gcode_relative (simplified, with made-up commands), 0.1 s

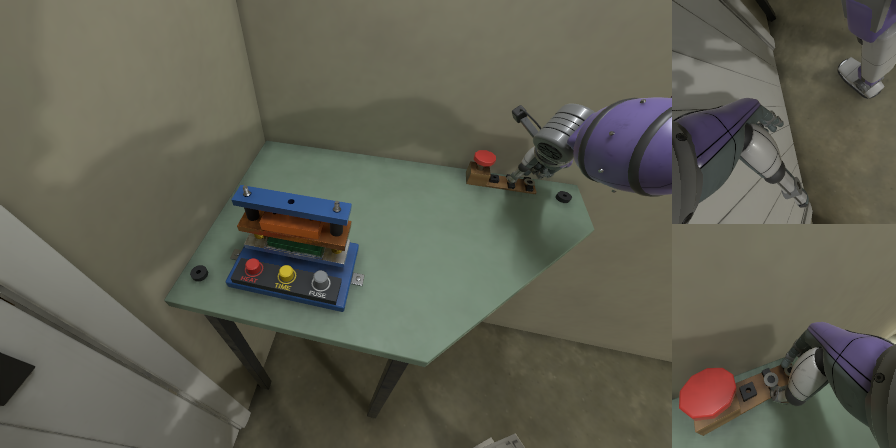R 602 -543 842, 28 9 -96, 29 -96 -1, 20, tips 15 22 124, 15 71 126, 6 43 74, -10 40 66. L -35 331 404, -62 17 -76, -78 -7 62, 96, tips 15 12 123, 21 -106 124, 4 -106 125, -13 -107 122. Base. Head -12 50. Camera 161 -16 1309, 63 -13 -77, -21 -98 0

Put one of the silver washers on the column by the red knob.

T1 G91 G1 X0.3 Y0.6 Z-7.0 A0.0 B0.0 C0.0 S20.2
